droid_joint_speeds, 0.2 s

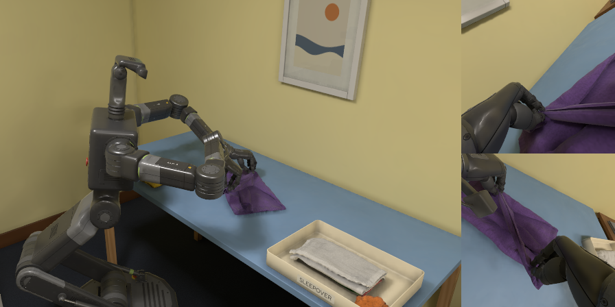R joints 93 35 -84 115 61 -90 81, 472 -89 874, -17 1 -98, 98 -5 -17, 0, tips 14 37 125, 22 51 126, 2 49 126, -12 47 122, -28 49 109. L joints 97 35 -112 100 17 -57 98, 636 124 827, 41 -2 -91, -91 5 -41, 0, tips 15 -39 125, 22 -53 126, 5 -52 126, -12 -47 122, -28 -49 109. Torso joints 208. Base. Camera 61 -1656 1721, 24 89 -40, 97 -24 3

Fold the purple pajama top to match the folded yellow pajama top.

[-0.01, 0.14, 0.04, -0.13, -0.04, 0.15, -0.24, 1.00, 0.000, 0.000, 0.000, 0.000, 0.000, 0.000, 0.000, 0.000, 0.000, 0.000, 0.000, 0.000, 0.000, 0.000, 0.000, 0.00, 0.00, 0.00, 0.00, 0.00, 0.00, 0.00, 1.00, 0.000, 0.000, 0.000, 0.000, 0.000, 0.000, 0.000, 0.000, 0.000, 0.000, 0.000, 0.000, 0.000, 0.000, 0.000, 0.000, 0.000, 0.000, 0.00]
